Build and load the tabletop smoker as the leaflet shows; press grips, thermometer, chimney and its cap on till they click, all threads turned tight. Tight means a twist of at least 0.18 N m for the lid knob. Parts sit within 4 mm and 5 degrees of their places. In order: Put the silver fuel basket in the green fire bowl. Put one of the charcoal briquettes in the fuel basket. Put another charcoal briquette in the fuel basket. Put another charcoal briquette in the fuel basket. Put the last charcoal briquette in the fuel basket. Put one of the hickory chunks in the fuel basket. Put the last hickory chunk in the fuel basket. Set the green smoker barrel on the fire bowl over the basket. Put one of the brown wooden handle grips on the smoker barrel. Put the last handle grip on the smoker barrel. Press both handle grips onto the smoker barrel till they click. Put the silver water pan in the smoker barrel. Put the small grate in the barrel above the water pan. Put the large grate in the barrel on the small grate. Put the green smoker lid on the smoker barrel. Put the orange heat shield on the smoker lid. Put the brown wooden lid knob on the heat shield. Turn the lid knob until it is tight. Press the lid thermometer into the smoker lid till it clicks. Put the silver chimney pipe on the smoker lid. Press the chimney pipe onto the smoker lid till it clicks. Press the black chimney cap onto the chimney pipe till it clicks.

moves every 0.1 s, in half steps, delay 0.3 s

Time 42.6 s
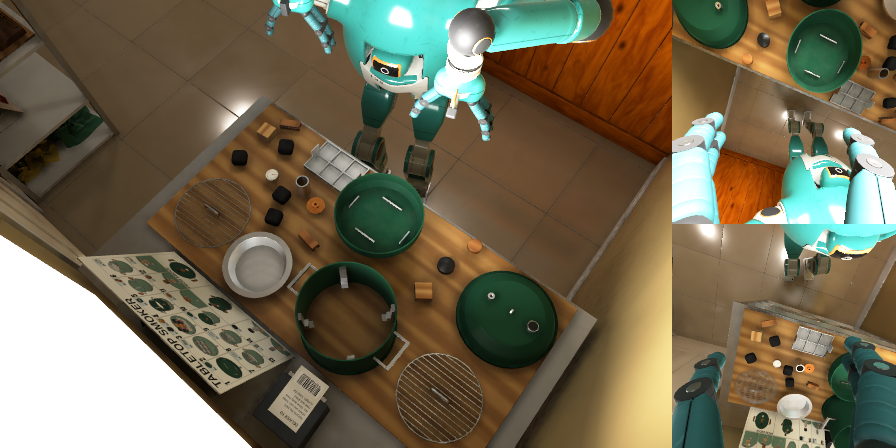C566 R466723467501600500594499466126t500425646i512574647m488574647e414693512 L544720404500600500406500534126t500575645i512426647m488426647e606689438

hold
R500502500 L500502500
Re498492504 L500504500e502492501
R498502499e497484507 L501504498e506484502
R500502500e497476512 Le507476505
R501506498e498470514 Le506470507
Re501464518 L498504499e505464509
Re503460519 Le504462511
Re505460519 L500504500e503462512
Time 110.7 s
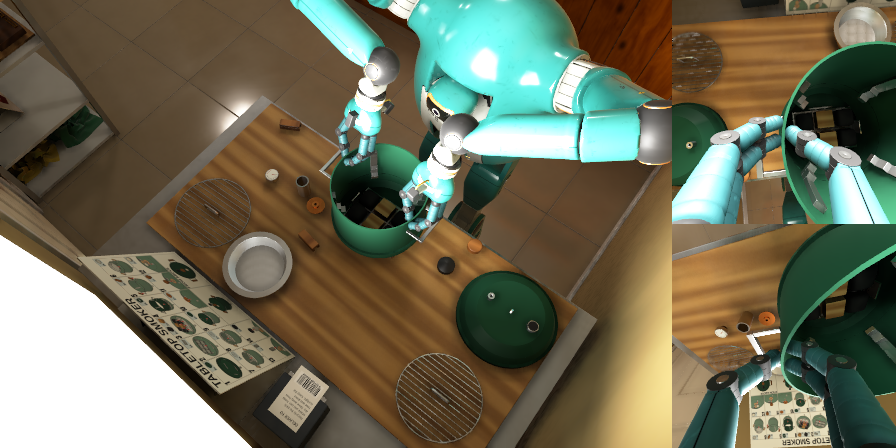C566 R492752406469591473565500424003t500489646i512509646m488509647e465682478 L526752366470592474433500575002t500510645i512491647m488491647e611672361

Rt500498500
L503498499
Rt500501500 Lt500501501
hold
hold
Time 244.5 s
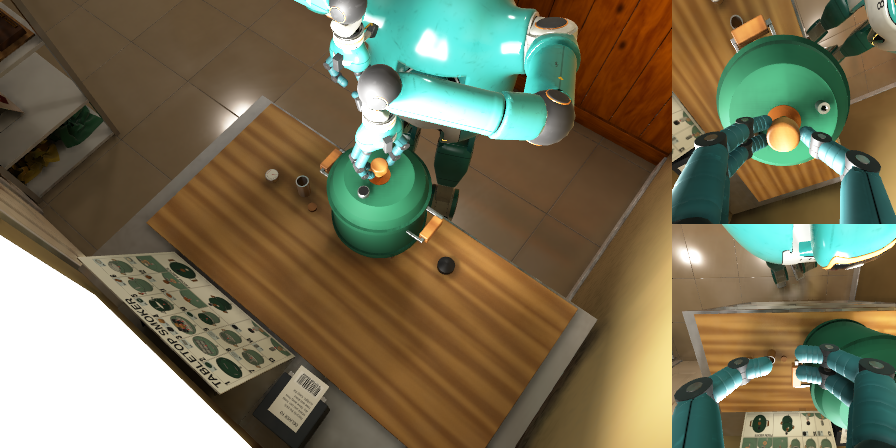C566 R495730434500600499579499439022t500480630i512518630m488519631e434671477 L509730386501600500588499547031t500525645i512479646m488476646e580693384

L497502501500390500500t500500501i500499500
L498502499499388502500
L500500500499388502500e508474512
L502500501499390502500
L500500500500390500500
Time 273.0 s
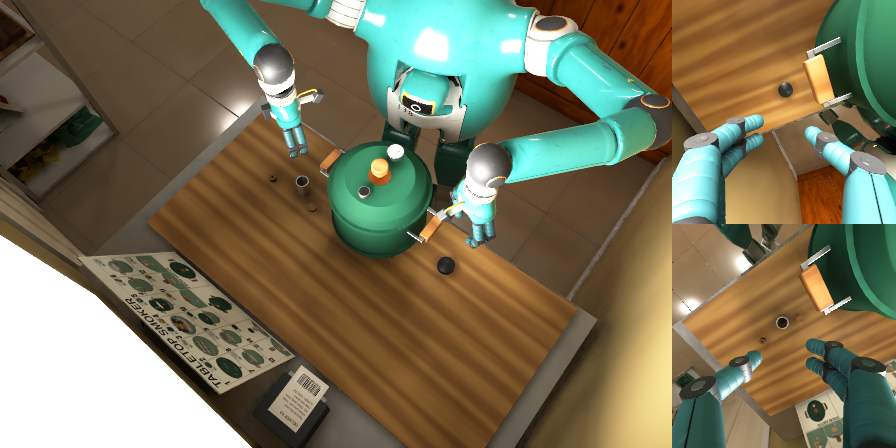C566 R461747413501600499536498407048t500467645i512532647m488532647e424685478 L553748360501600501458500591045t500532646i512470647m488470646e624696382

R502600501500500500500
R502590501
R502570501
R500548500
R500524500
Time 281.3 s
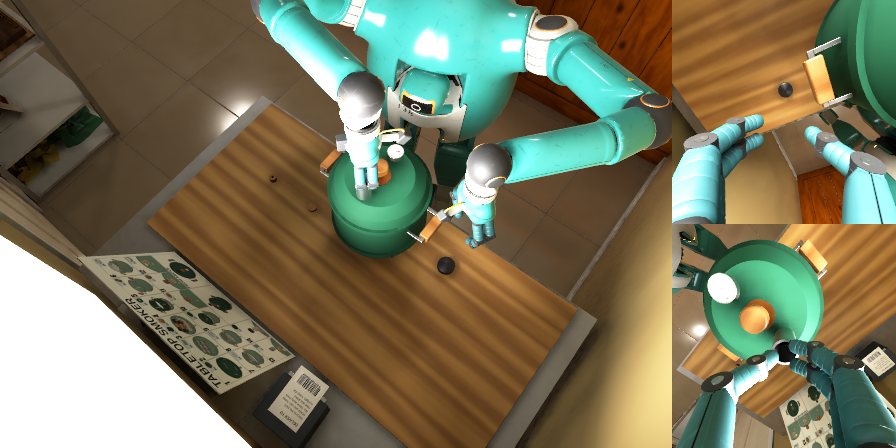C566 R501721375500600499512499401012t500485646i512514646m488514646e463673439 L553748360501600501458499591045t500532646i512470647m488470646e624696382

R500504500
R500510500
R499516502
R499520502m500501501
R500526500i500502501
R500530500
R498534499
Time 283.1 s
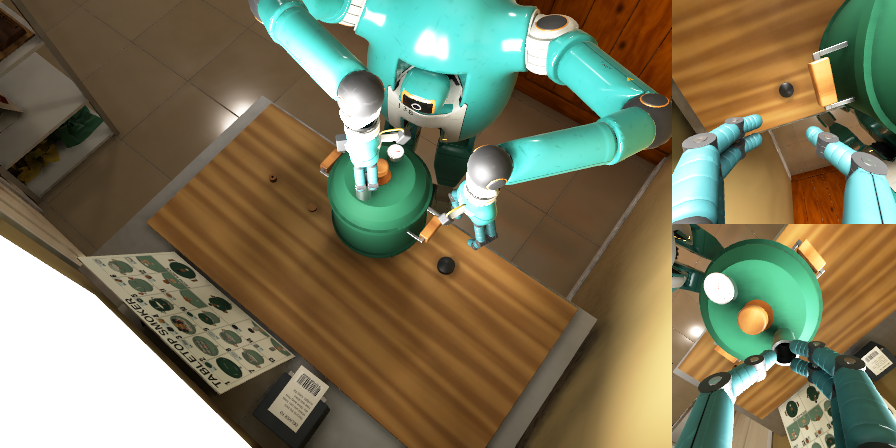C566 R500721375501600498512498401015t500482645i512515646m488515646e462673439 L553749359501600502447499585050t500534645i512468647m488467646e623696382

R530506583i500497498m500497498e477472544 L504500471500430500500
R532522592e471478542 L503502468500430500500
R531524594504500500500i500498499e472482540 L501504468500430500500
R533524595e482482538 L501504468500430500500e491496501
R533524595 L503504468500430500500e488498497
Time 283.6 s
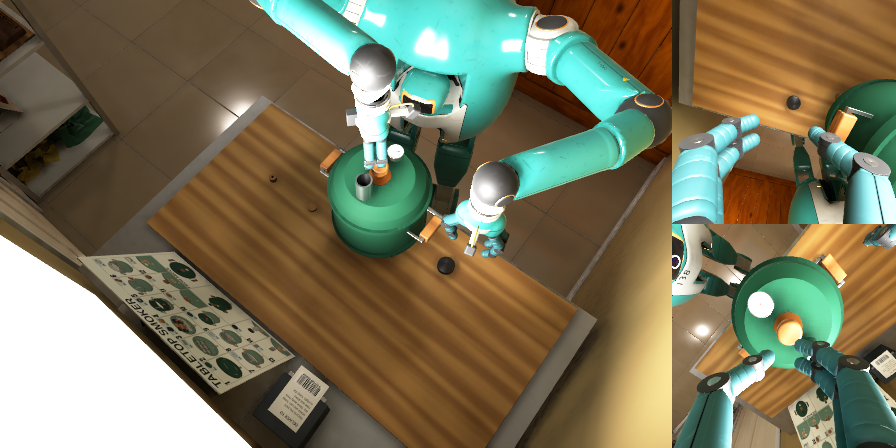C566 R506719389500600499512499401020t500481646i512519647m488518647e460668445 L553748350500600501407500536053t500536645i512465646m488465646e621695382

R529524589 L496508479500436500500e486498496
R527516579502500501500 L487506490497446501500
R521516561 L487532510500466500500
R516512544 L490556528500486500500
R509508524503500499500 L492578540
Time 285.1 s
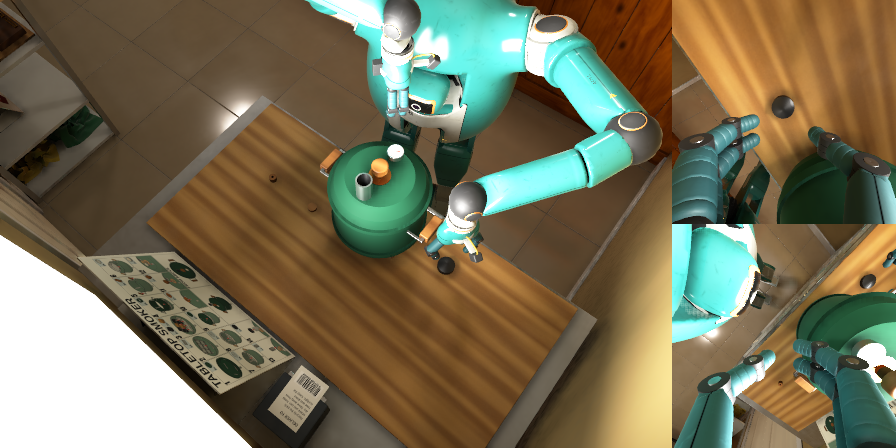C566 R517727422499600502512502401019t500482646i512518646m488518647e454662459 L548780359499600500407500464053t500536645i512465646m488465646e619703379

L501516498
L501536498
L501552498503500499500
L500558496
L502556496
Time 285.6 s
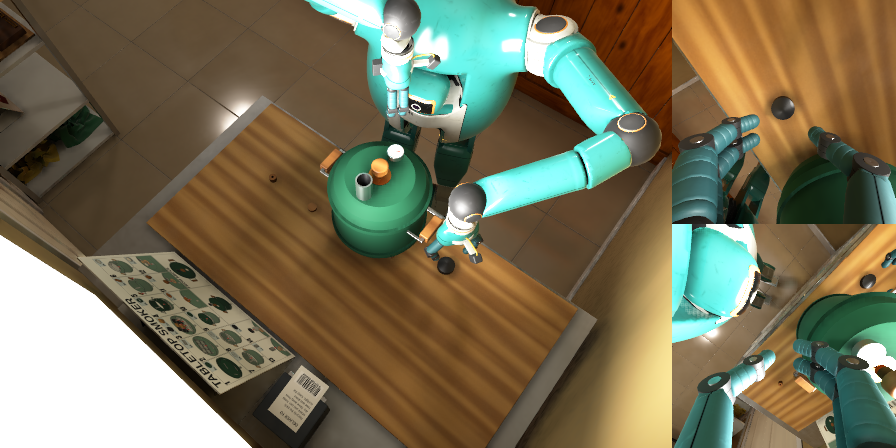C566 R517727422499600502512502401019t500482646i512518646m488518647e454662459 L548782359499600500407500464053t500536645i512465646m488465646e619704378

L501552498
L500546500
L499542502t500498500i500502500m500501500
L500528500t500495500i500505500m500505500
L500514500
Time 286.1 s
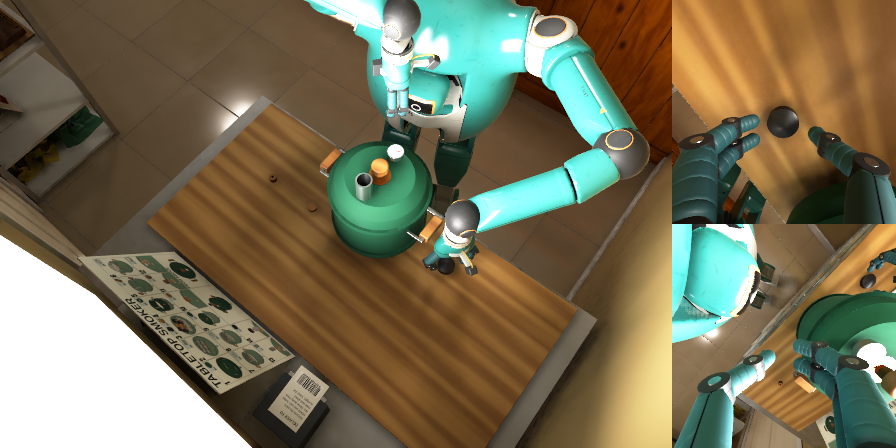C566 R517727422499600502512502401019t500482646i512518646m488518647e454662459 L549796358500600502407500464053t500536645i512465646m488465646e617711376

Lt500495500i500505500m500505500
Lt500495500i500505500m500505500
Lt500495500i500505500m500505500
Lt500495500i500505500m500505500
Lt500495500i500505500m500505500
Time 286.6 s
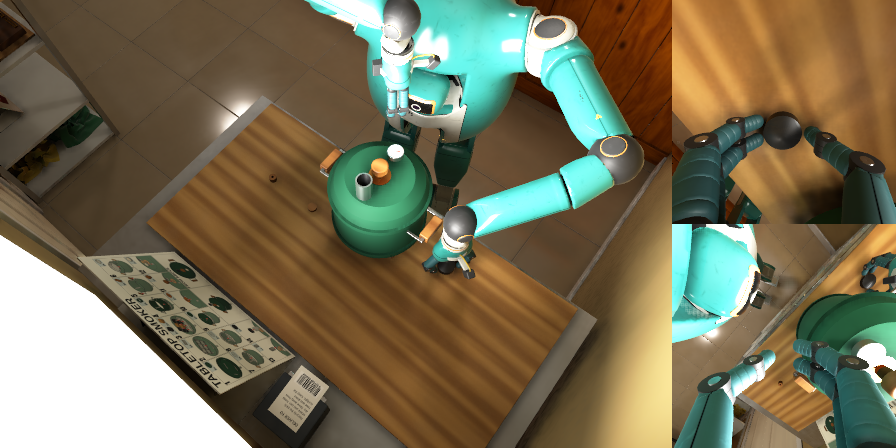C566 R517727422499600502512502401019t500482646i512518646m488518647e454662459 L548801358500600501407500464043t500530646i512470647m488470647e616715375

Lt500497499i500502499m500502499
Lt500483494i500512496m500512496
Lt500470487i500522492m500522492
Lt500464481i500528489m500528489
L501480498t500466483e501484503
L503454497t500466483i500529489m500528489e508470508
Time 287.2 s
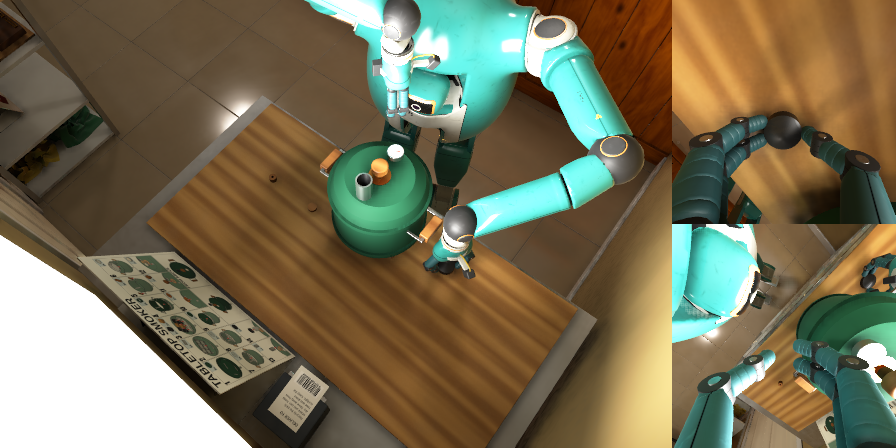C566 R517727422499600502512502401019t500482646i512518646m488518647e454662459 L548801359500600501407500464035t500526645i512474646m488474646e616715376

L511426496m500529489e519460512
L517408496e526454516
L522398494e530452517
L524394491e529454519
L524394491e524454521
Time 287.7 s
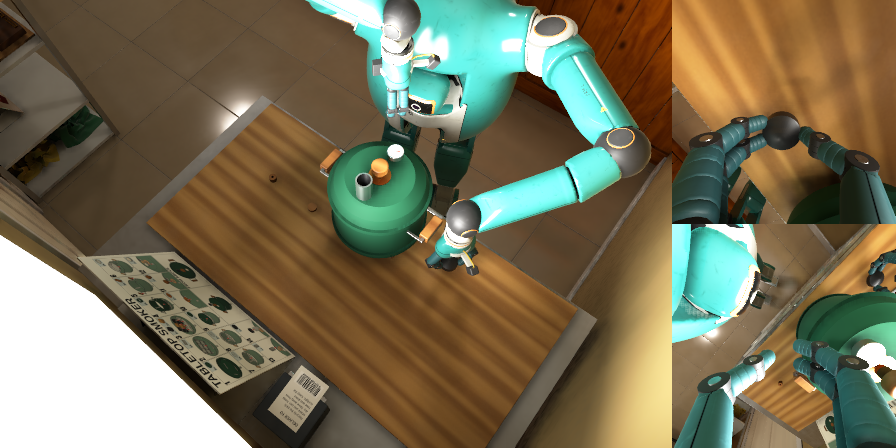C566 R517727422499600502512502401019t500482646i512518646m488518647e454662459 L550792358500600501407500464032t500524644i512475646m488475646e618709377

L523392492
L523394492
L524396491
L522394490
L520392493501498498500
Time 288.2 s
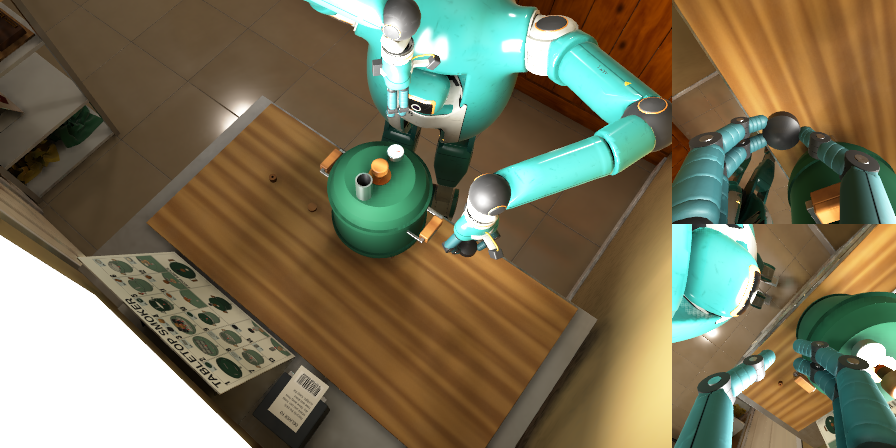C566 R517727422499600502512502401019t500482646i512518646m488518647e454662459 L556763356499600501407500464032t500524644i512475646m488475646e626697383

L508394497
L493394501e474458515
L465406511
L437424521
L415452526500498500500
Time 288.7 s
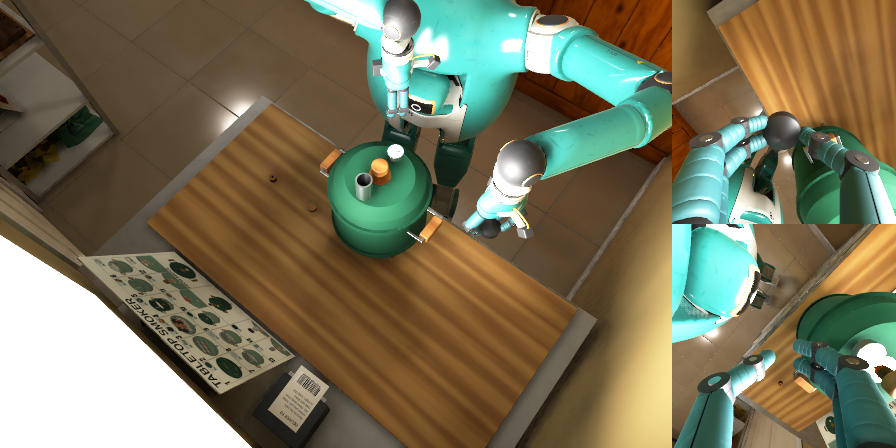C566 R517727422499600502512502401019t500482646i512518646m488518647e454662459 L561734354500600501407500463032t500524644i512475646m488475646e627688387

L401472532
L396488534
L394496533e409486509
L394500533
L396500534
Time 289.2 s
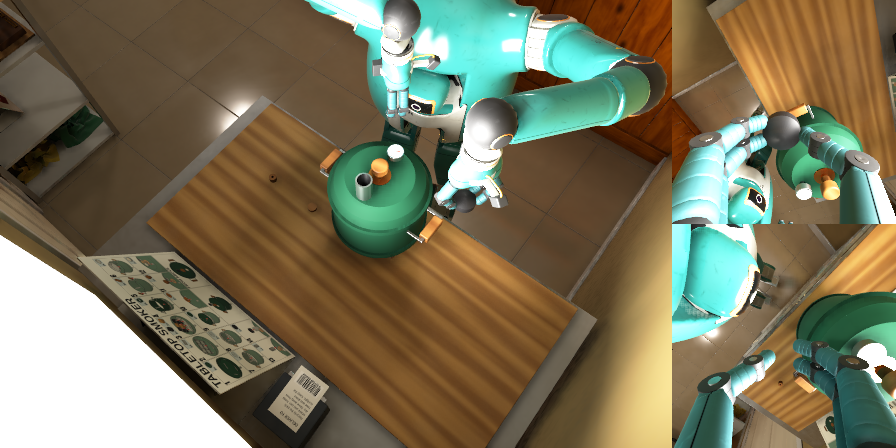C566 R517727422499600502512502401019t500482646i512518646m488518647e454662459 L543717360500600502407501462032t500524644i512475646m488475646e610679388

L396500534
L399500533
L413500530
L431500523
L460500513
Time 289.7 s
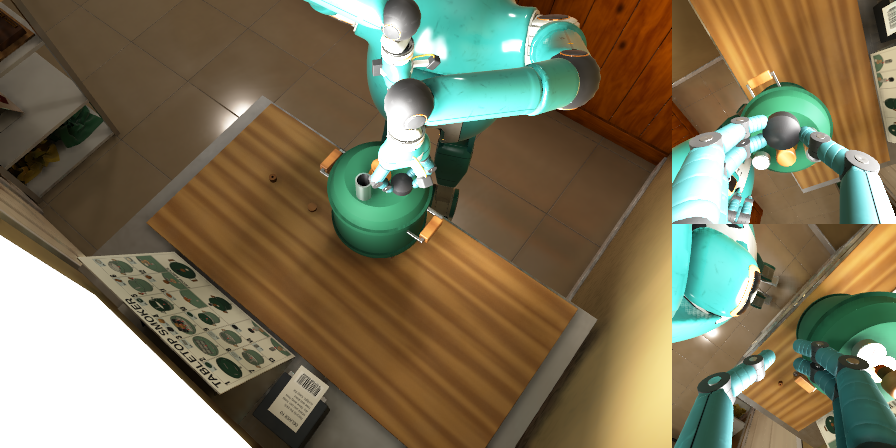C566 R517727422499600502512502401019t500482646i512518646m488518647e454662459 L515716369500600502407501462032t500524644i512475646m488475646e583678392

L485500504
hold
hold
L501516503498500499500
L501532507496500498500
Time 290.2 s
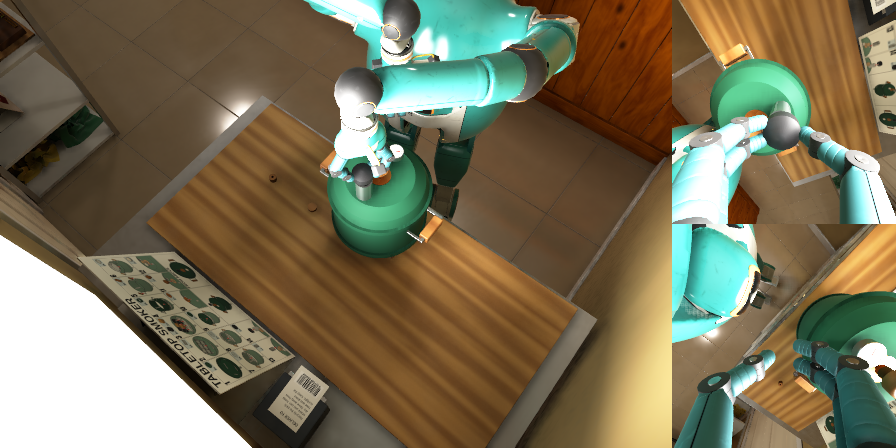C566 R517727422499600502512502401019t500482646i512518646m488518647e454662459 L500716374500600502407501462032t500524644i512475646m488475646e567680398

L502534505
L501524503
L502514501
L500504500
hold
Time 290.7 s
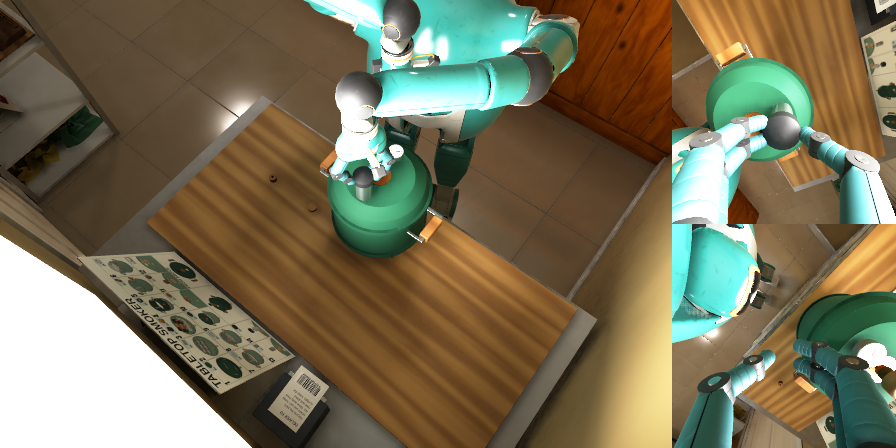C566 R517727422499600502512502401019t500482646i512518646m488518647e454662459 L500721375501600500407501462032t500524644i512475646m488475646e570681396

L500500500501500498500
L500500500
hold
hold
L500504500
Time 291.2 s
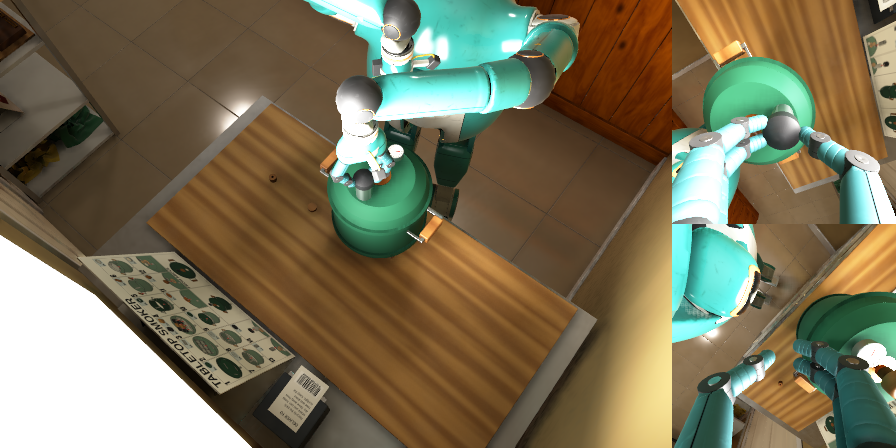C566 R517727422499600502512502401019t500482646i512518646m488518647e454662459 L500723375501600500407501462032t500524644i512475646m488475646e570681395

L500510500
L500514500
L500518500
L500522500
L500528500
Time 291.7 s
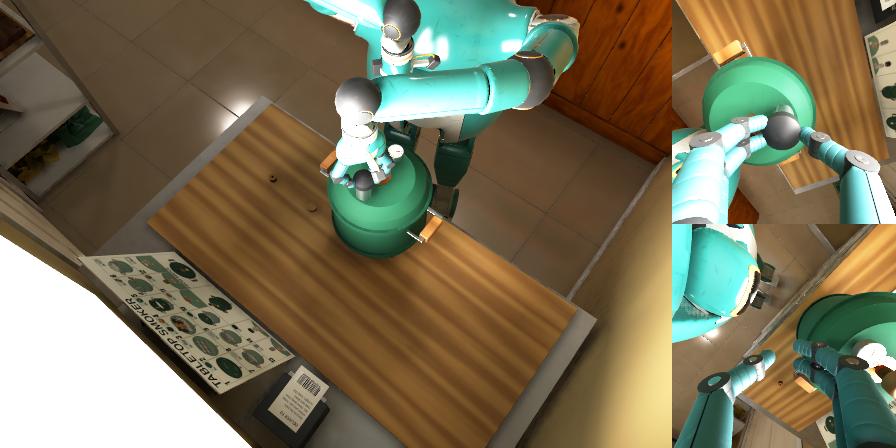C566 R517727422499600502512502401019t500482646i512518646m488518647e454662459 L500724375501600500407501462032t500524644i512475646m488475646e570682395

L500532500
L500534500
hold
hold
L498506499501500498500t500466483i500528490m500527490
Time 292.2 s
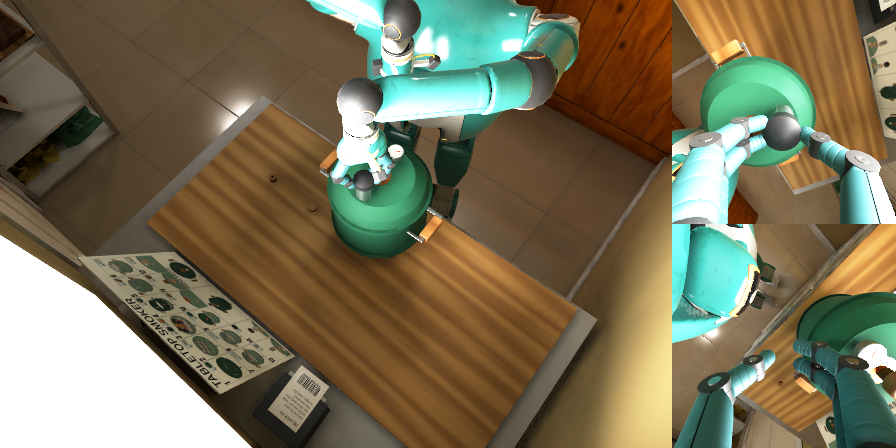C566 R517728422499600502512502401019t500482646i512518646m488518647e454662458 L500725375500600500407500462032t500524644i512475646m488475645e571682395

L500512500t500473489i500521494m500521494
L500514500t500491497i500508498m500508498
L500512500t500501500i500499500m500499500
Lt500502500i500498500m500498500
Lt500503500i500497500m500497500
Lt500503500i500497500m500497500
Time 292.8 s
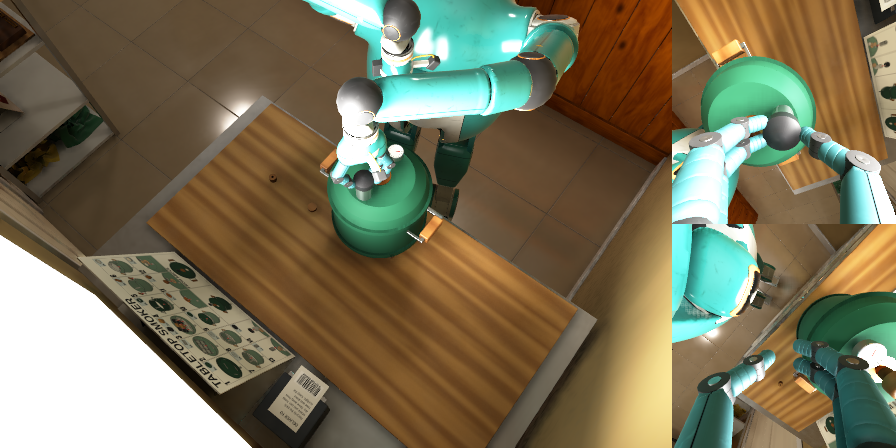C566 R517727422499600502512502401019t500482646i512518646m488518647e454662458 L500724375501600500408500462033t500525644i512475646m488475646e571682394

Lt500509501i500492501m500492501
Lm500492501
Lm500494501
Li500498500m500498500
R499500502t500496500i500504500m500504500 L500498500t500504500i500496500m500496500
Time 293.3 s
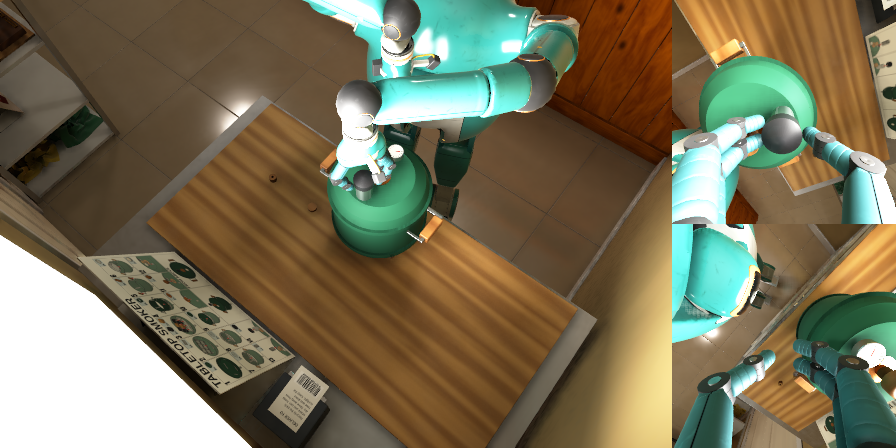C566 R517727422499600502512502401019t500482646i512518646m488518647e454662459 L500726375501600500407501462043t500530645i512470646m488470646e571682394

R491490520t500487500i500512500m500512500 L503476499t500512500i500488500m500486500
R481476540t500480500i500520500m500520500e470504529 L512454497t500520500i500480500m500479500
R469464563498500499500t500475500i500525500m500526500e457508545 L541454485t500520500i500480500m500480500
R463458576498500499500t500473500i500528500m500528500e447516551 L572470470
R465454576498500499500t500477500i500523500m500523500e452518551 L594482460503500499500
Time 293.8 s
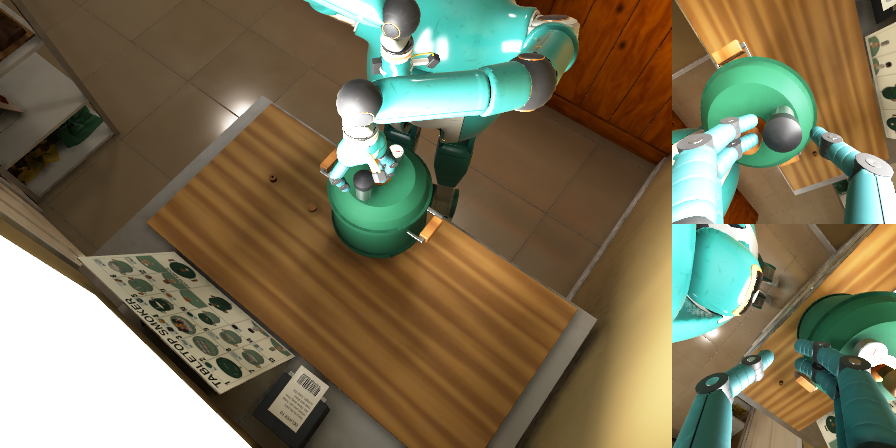C566 R516726424499600502512502401027t500478646i512521647m488521647e453662460 L500724375501600500408501462061t500539645i512461647m488462647e571681395

R468460569500500500500t500486499 L601488457
R474466554500500500500 L601486457
R481478540500500500500 L601496458
R489488521t500499500 L602502459
L603504457502500501500
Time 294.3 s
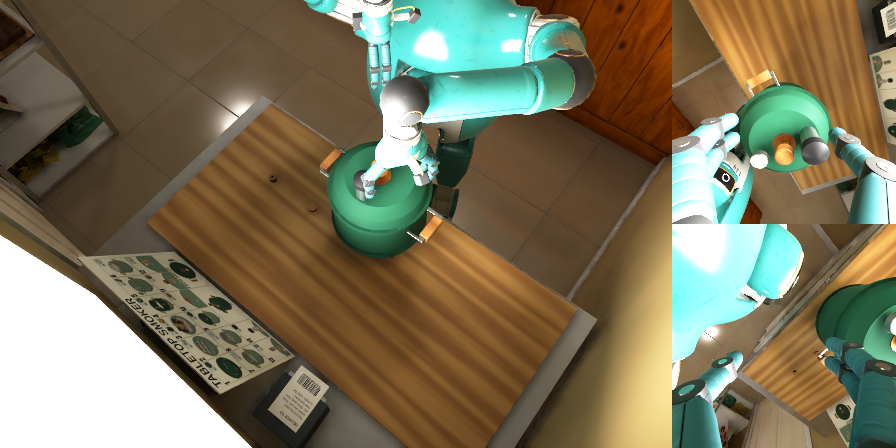C566 R508715442500600499512499401095t500443646i512555647m488555647e441666474 L520715367501600501407501462100t500559645i512442647m488442647e587678391

L601506457
L601508457e575510502
L598512459e571510507
L589514464
L574512471
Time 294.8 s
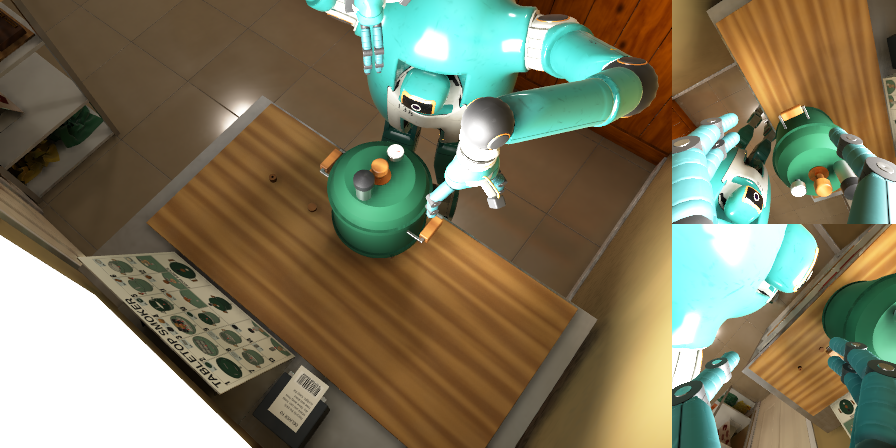C566 R505712448500600499512499401100t500441646i512557647m488557647e438666479 L547715356500600501407501462100t500559645i512442647m488442647e611680388

L553512477
L527506488
L508502497
hold
hold
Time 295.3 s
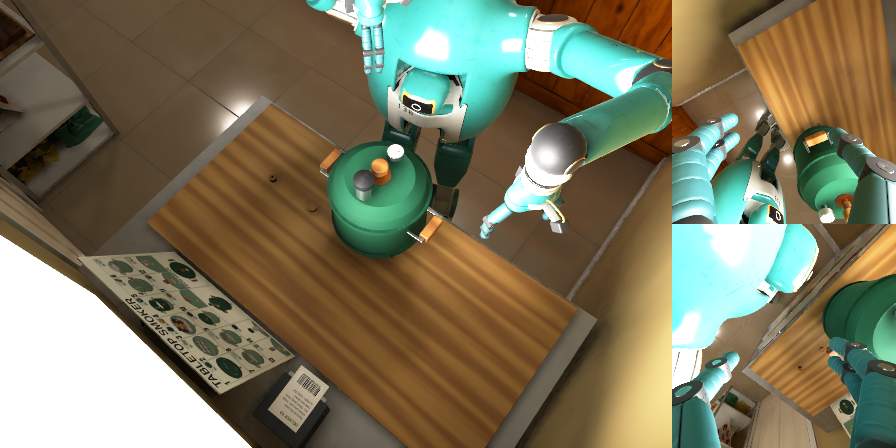C566 R505712448500600499512499401100t500441646i512557647m488557647e438666479 L569718347500600501407500462100t500559645i512442647m488442647e626683389

hold
hold
L498500499
hold
hold
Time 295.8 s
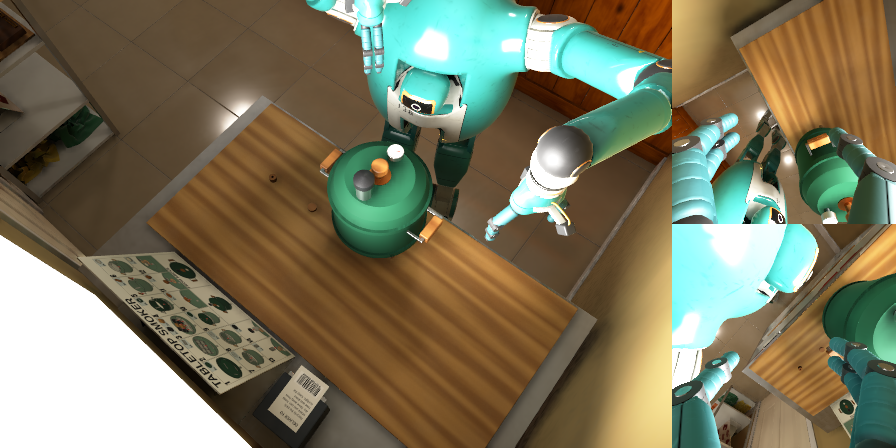C566 R505712448500600499512499401100t500441646i512557647m488557647e438666478 L570718347500600501407501462100t500559645i512442647m488442647e627684389

hold
hold
hold
hold
hold
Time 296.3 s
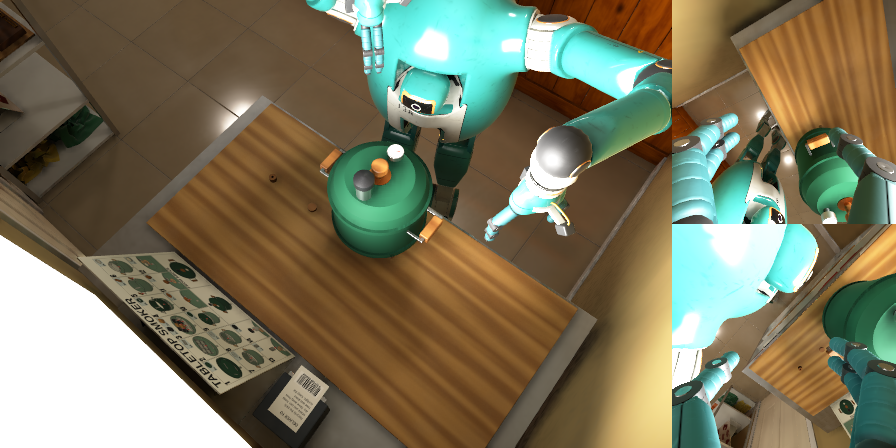C566 R505712448500600499512499401100t500441646i512557647m488557647e438666478 L570718347500600501407501462100t500559645i512442647m488442647e626684389

done
